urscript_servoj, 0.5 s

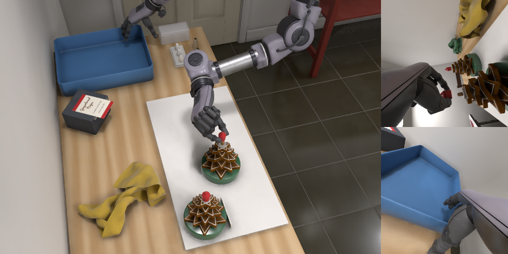R joints 34 -19 44 152 44 -160, 621 41 52, 0 0 -100, 100 0 0, 96, tips 15 -12 123, 26 105 124, 5 106 125, -16 106 122, -40 102 103. L joints 10 24 64 -54 -85 37, 371 642 177, -64 64 -43, -63 -76 -19, 5, tips 14 -32 124, 22 -59 125, 5 -45 63, -12 -42 56, -28 -40 51. Torso joints 717. Base. Camera 486 1317 1062, -3 -62 -78, -100 5 -1
servoj([0.5873, -0.3296, 0.7674, 2.6572, 0.7665, -2.7992]) # right
rq_move(0) # right
set_thumb([0.015, -0.012, 0.123]) # right
set_index([0.026, 0.105, 0.124]) # right
set_middle([0.005, 0.106, 0.125]) # right
set_ring([-0.016, 0.106, 0.122]) # right
set_little([-0.040, 0.102, 0.103]) # right
servoj([0.1782, 0.4111, 1.1192, -0.9377, -1.4786, 0.6532]) # left
rq_move(242) # left
set_thumb([0.014, -0.032, 0.124]) # left
set_index([0.022, -0.059, 0.125]) # left
set_middle([0.005, -0.045, 0.063]) # left
set_ring([-0.012, -0.042, 0.056]) # left
set_little([-0.028, -0.040, 0.051]) # left
set_torso([0.717])
set_base([0.000, 0.000, 0.0000])

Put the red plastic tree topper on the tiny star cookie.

servoj([0.1844, 0.3828, 1.0062, -1.0596, -1.4518, 0.7775]) # left
rq_move(255) # left
set_thumb([0.019, -0.046, 0.120]) # left
set_index([0.021, -0.046, 0.121]) # left
set_middle([0.005, -0.044, 0.063]) # left
set_ring([-0.012, -0.043, 0.056]) # left
set_little([-0.027, -0.040, 0.051]) # left
